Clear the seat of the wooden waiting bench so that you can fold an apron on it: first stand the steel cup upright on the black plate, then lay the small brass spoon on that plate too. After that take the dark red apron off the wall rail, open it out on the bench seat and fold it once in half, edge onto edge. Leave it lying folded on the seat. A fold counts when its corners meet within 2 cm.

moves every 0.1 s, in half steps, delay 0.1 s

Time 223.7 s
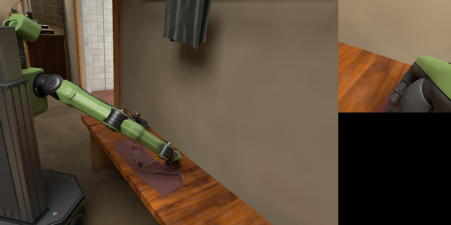C522 R517700540481590538580491560000t516537622i517557623m506543571r490540563e449618498

R497500493531496490500t499493502i499505502
R494500494531496487500t499495501
R495502497518498491500t498495501
Rt498495501
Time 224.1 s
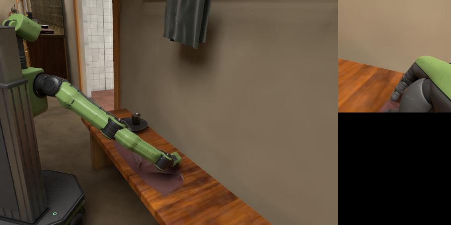C522 R516699540487581557577473557007t516532624i515564625m506543574r490540566e445630501

Rt498494501
hold
Rt498493502
Rt498492502
hold
R500502500498500503500t498490501i499502500
R505496503488502511500t498489501
R508490506478506519500t498488501i500503500
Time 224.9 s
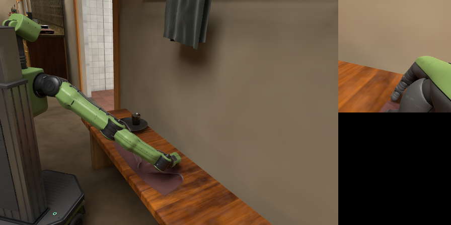C522 R516699540486581557577472557009t515530624i515565626m506543574r490540566e445631502

R507490504476506518500t498481500i500511500
R503490502481504514500t500491499
R499494502482504512500t501498499
R494498501482506512500t502504500
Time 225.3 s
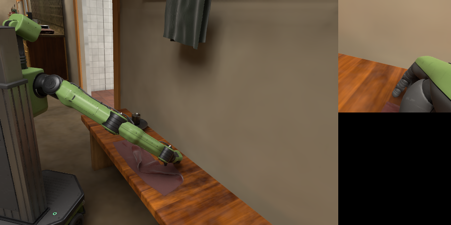C522 R517697540478587545582491557032t513512625i515574626m506543574r490540566e448621498

Rt501504500
R497500501
hold
hold
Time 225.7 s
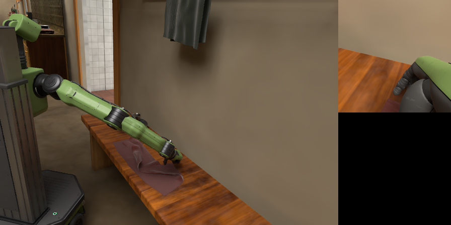C522 R516697540475589539583500555028t515516624i515576626m506543574r490540566e450615498

hold
hold
hold
R500498500
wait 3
R500506500495500497500
R499512502492500494500
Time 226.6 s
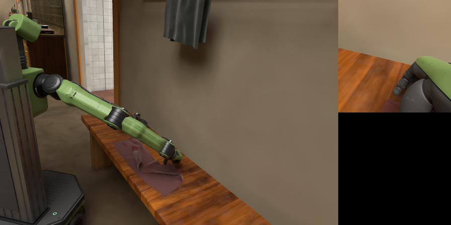C522 R516697540475589539583500555028t515517624i515576626m506543574r490540566e450615498

R499514502492500494500
R499514502493500496500
hold
R498504499498500499500
